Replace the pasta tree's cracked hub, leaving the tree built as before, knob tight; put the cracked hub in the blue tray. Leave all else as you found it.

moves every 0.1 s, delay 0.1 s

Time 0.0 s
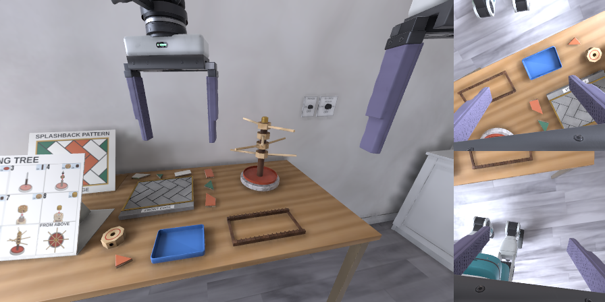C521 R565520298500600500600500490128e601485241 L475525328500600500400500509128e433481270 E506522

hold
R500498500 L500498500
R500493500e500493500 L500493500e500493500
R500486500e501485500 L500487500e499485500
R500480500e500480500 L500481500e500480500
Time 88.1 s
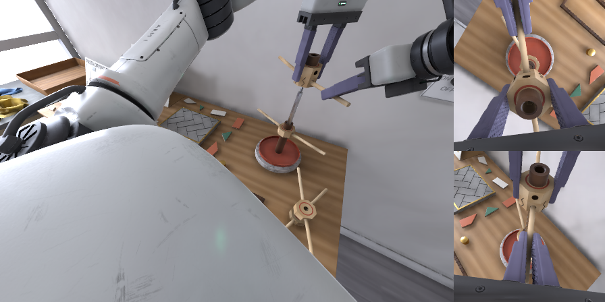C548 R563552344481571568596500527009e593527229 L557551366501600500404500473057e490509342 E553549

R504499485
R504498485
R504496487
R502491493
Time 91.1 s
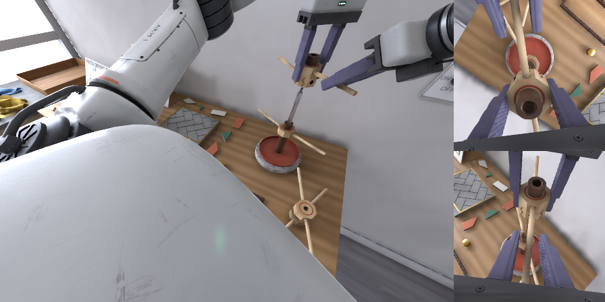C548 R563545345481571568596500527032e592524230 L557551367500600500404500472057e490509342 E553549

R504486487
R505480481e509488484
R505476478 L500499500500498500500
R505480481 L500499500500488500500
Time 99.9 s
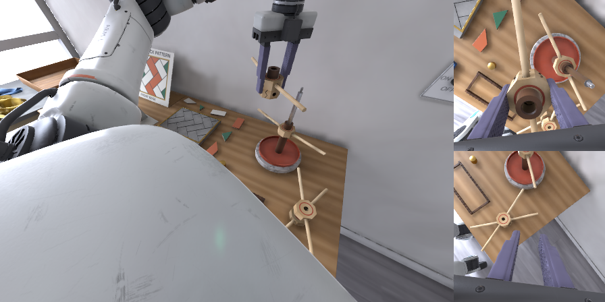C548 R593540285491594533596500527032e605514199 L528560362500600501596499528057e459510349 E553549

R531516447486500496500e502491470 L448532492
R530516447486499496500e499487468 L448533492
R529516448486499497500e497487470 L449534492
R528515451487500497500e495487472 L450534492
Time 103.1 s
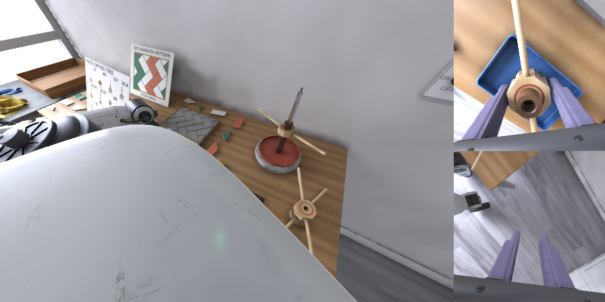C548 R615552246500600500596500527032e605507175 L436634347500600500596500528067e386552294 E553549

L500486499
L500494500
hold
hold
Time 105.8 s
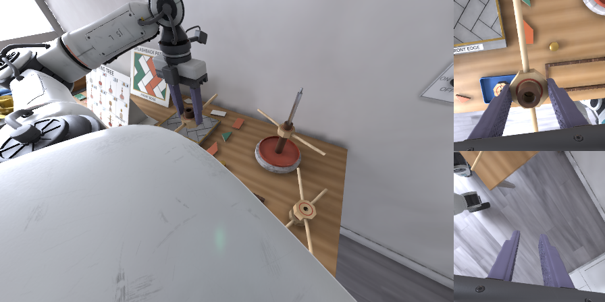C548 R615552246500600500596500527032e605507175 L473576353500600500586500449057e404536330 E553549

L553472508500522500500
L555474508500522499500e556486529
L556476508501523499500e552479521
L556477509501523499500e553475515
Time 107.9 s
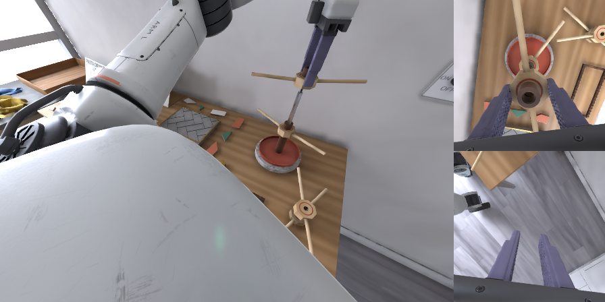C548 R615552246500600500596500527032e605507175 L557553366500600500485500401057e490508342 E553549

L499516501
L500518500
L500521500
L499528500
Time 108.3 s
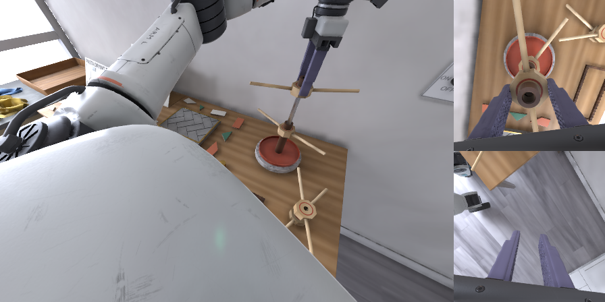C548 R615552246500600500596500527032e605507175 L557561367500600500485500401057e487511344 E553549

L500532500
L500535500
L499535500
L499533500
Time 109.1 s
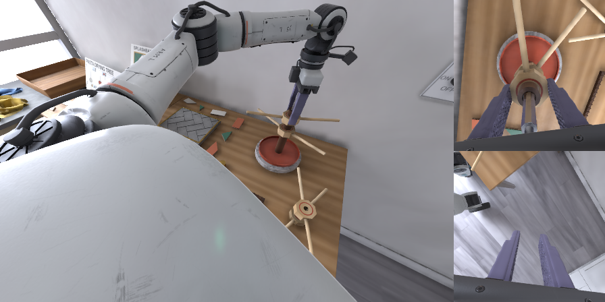C548 R615552246500600500596500527032e605507175 L557587367500600500485500401057e484523348 E553549

hold
R500500500
hold
hold
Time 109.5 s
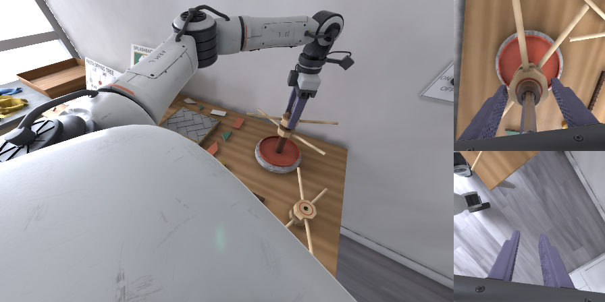C548 R615552246500600500596500527032e605507175 L556589367500600500484500401072e483524348 E553549

hold
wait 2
L501486500
L501470500500499500500
L500458500
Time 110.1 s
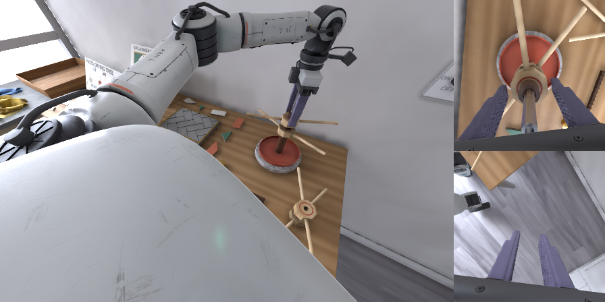C548 R615552246500600500596500527032e605507175 L557585367500600500485500401072e484523348 E553549

L500453500e506477492
L500451499
L500451499
L500452496500498500500
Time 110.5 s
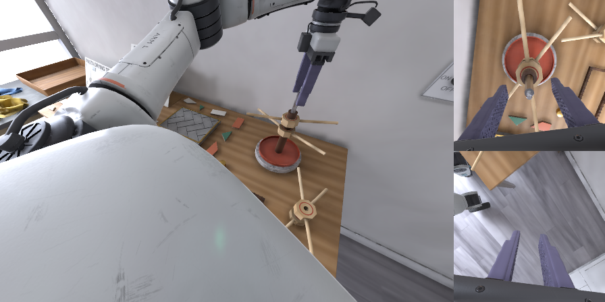C548 R615552246500600500596500527032e605507175 L557564367500600500485500401072e486514345 E553549

L500457491500494500500
L502476476500492501500
L503497461500490501500
L503517453500488500500
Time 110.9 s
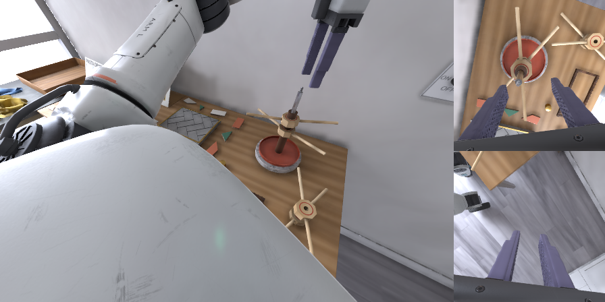C548 R615552246500600500596500527032e605507175 L557550359500600500495500400072e489506341 E553549

L502531451500487500500
L502539451499487500500e495508506
L503542453499487500500
L503544455499487500500
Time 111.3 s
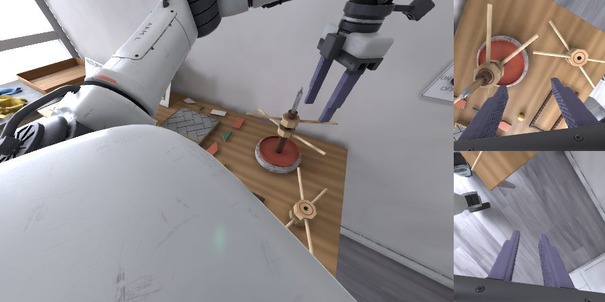C548 R615552246500600500596500527032e605507175 L559564338500600501514501401072e485509344 E553549

L503546456499487500500
L502547458499486500500
L502548459499486500500
L502548460499487500500
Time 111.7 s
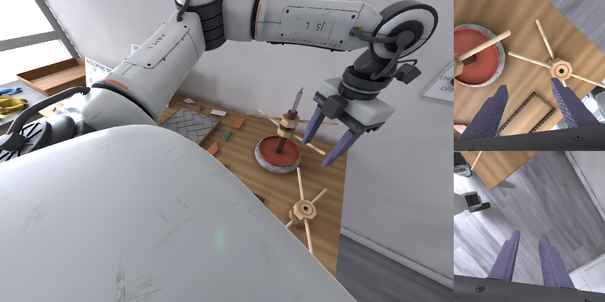C548 R615552246500600500596500527032e605507175 L560584318500600501535501406072e489514344 E553549

L503549462500487499500
L502549466500487499500e521515492
L502548470499488499500
L501539479499491500500
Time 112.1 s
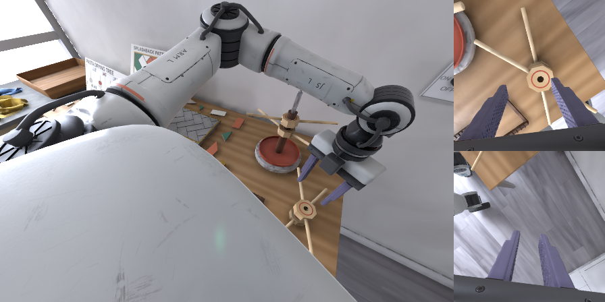C548 R615552246500600500596500527032e605507175 L561606302500600501552501415072e498521341 E553549

L501528488500494500500
L501514495500496499500
hold
hold
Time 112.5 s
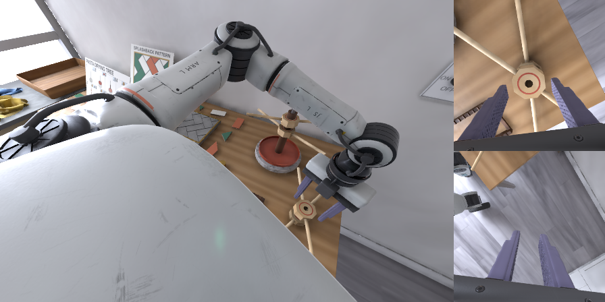C548 R615552246500600500596500527032e605507175 L561616297500600500559501420072e503527339 E553549

hold
L500500500
hold
L500506501
L500517501500501500500
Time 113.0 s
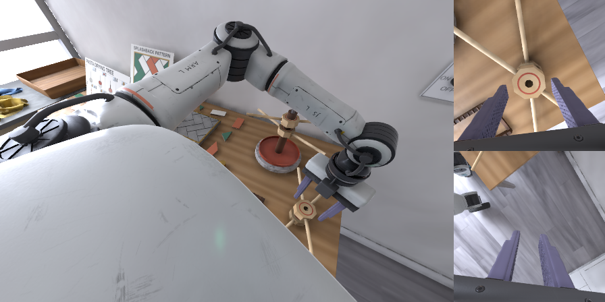C548 R615552246500600500596500527032e605507175 L561616298500600500560500420072e503527339 E553549

L500526500
L500529500
L500529500
L500529500
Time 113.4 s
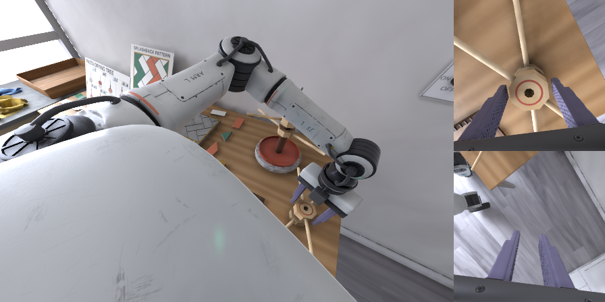C548 R615552246500600500596500527032e605507175 L561628298500600500559500419072e504532339 E553549

L500525500
L500518500
L500511501
hold
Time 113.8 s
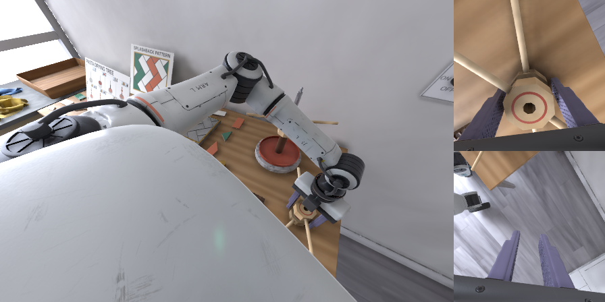C548 R615552246500600500596500527032e605507175 L561637298500600500559500419072e506539338 E553549

L500501500
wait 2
L500500499500500500488
L499499499500500500460
L499499499500500500460
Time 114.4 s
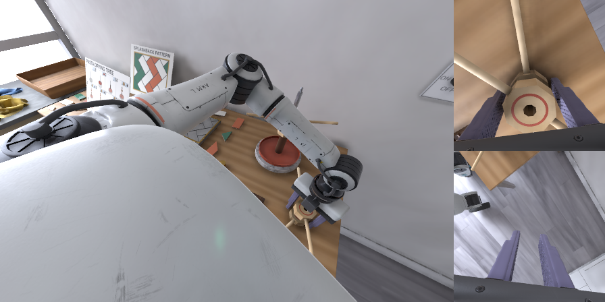C548 R615552246500600500596500527032e605507175 L561638298500600500559500419072e506539338 E553549

L500500500500500500460
hold
L500500500500500500460
L500500500500500500490
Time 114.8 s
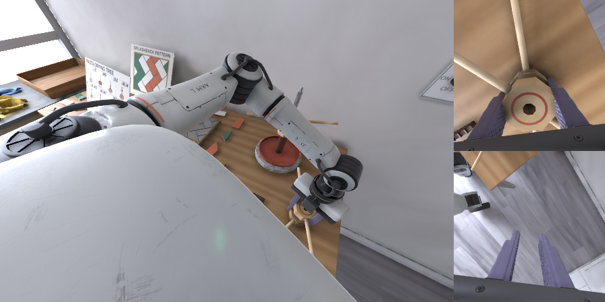C548 R615552246500600500596500527032e605507175 L561638298500600500559500419057e506539338 E553549

L500498500499500500490
L500487500500500500490
Re500500500 L500474500500500500500e498482502
L500462501
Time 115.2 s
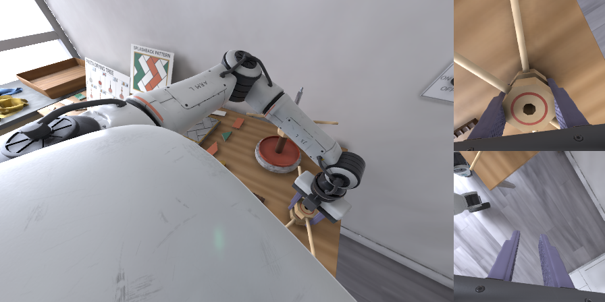C548 R615552246500600500596500527032e605507175 L561634297500600500559500419057e505538338 E553549

L500454501
L500447503
L500443506
L499442510
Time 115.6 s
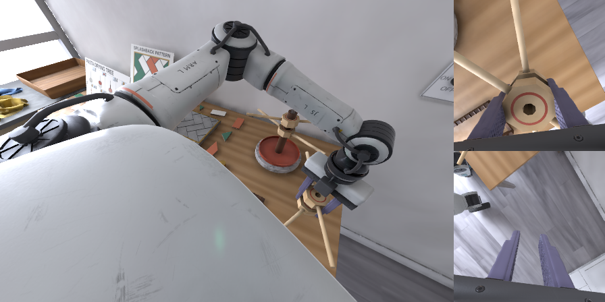C548 R615552246500600500596500527032e605507175 L561613299501600500559499419057e502527340 E553549

L499443514
L499445519
L499446524
L499449530e484478501
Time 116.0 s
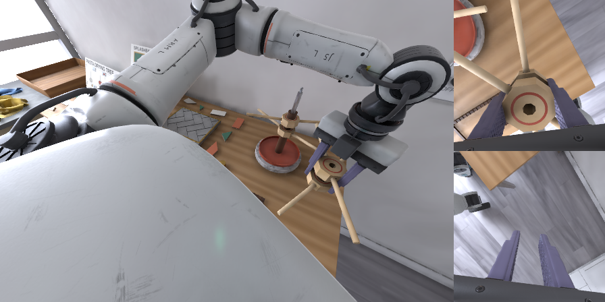C548 R615552246500600500596500527032e605507175 L561588306500600500559499419057e495516342 E553549

L499452534
L498456538
L497460543
L498465548
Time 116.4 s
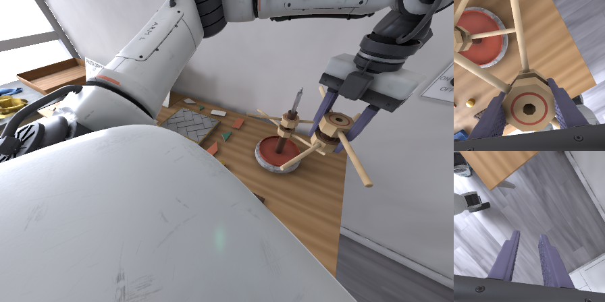C548 R615552246500600500596500527032e605507175 L560567322500600499559499419057e488508342 E553549

L498470550
L497476553
L497480556
L497487556
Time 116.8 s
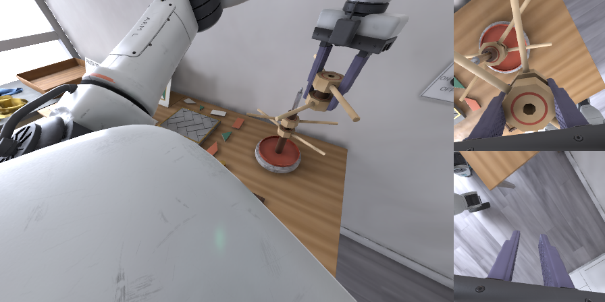C548 R615552246500600500596500527032e605507175 L558554344500600499559499419057e485506342 E553549

L497494553
L498502541
L499507527
L500506514
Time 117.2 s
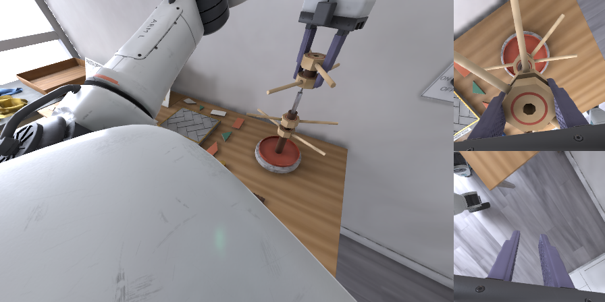C548 R615552246500600500596500527032e605507175 L557553365500600499559499419057e488507341 E553549

hold
hold
hold
L501501500
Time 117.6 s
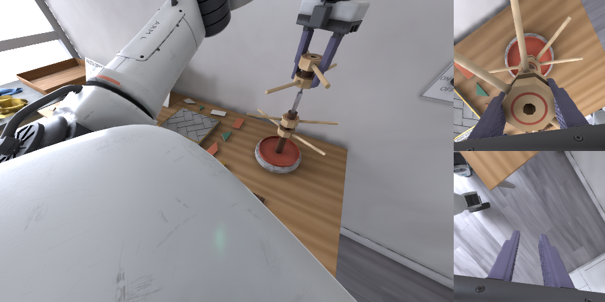C548 R615552246500600500596500527032e605507175 L557554367500600500559500419057e489508342 E553549

L500506499500499500500
L500513498
L500516499
L500518500
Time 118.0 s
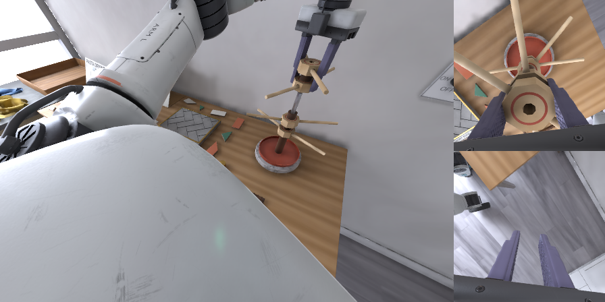C548 R615552246500600500596500527032e605507175 L557558366500600500560500420057e488509342 E553549

L500522500
L499526500
L500532500
L500533500
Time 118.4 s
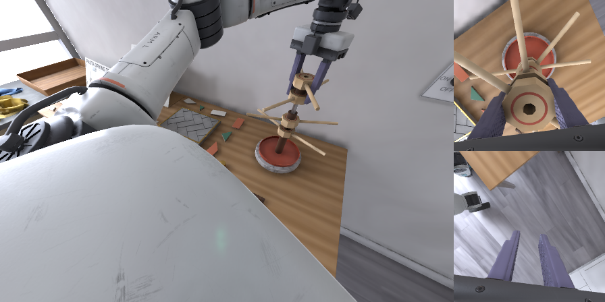C548 R615552246500600500596500527032e605507175 L557568366500600500560500420057e486513345 E553549

L500526500e496507503
L500517500500500500515
L501507500
hold
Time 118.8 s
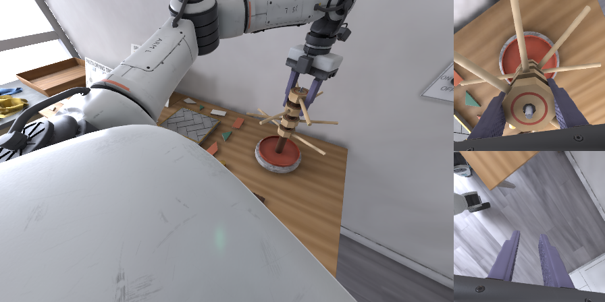C548 R615552246500600500596500527032e605507175 L557578366500600500559500420057e485517347 E553549

hold
L500500500
hold
hold
hold
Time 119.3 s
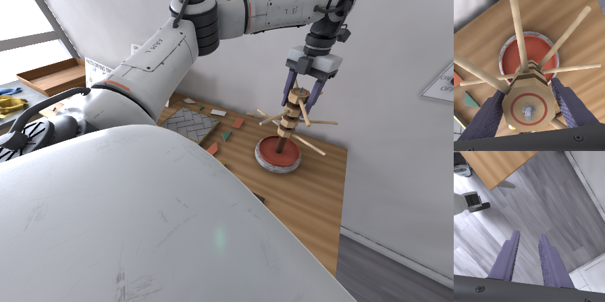C548 R615552246500600500596500527032e605507175 L557578366500600500559500420072e485517347 E553549

L500486500
L500472500
L500461499
L499456499
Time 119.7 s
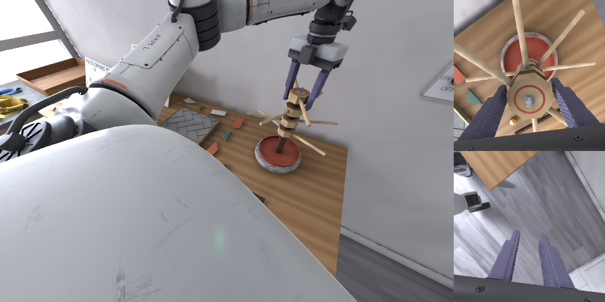C548 R615552246500600500596500527032e605507175 L557570367500600500560500420072e485515346 E553549

L497459499500501500500
L491466498500501500496
L473478494500502500500
L455489490500503500492
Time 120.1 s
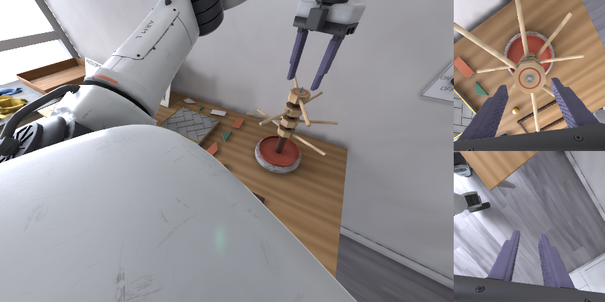C548 R615552246500600500596500527032e605507175 L553553366500600500558500419072e486508343 E553549

L445502488500504500500
L443513487500504501489
L446523487499504501500
L449530488499504501496e446520504
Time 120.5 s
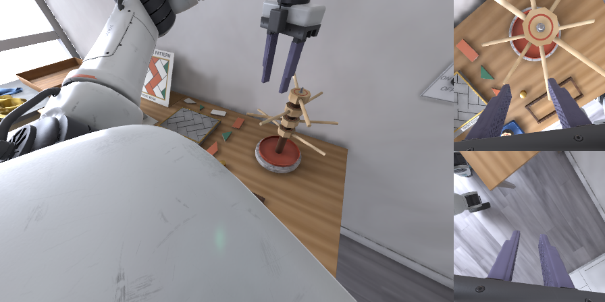C548 R615552246500600500596500527032e605507175 L530556360501600501554501416061e462510349 E553549

L452536489499504501500
L457541489499504501497
L462547490499504501500
L468550492499504501500
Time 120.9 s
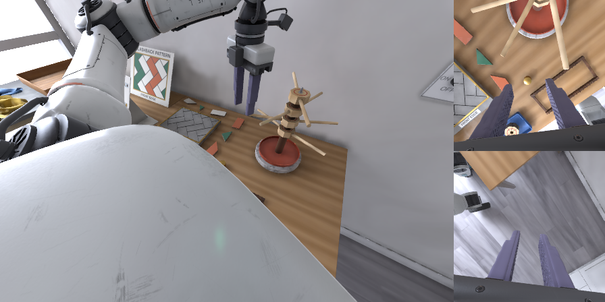C548 R615552246500600500596500527032e605507175 L510572355500600501548501412054e439520349 E553549

L473553493499504500500
L477555494499504500500
L482556496499504500500
L487557497500504500497
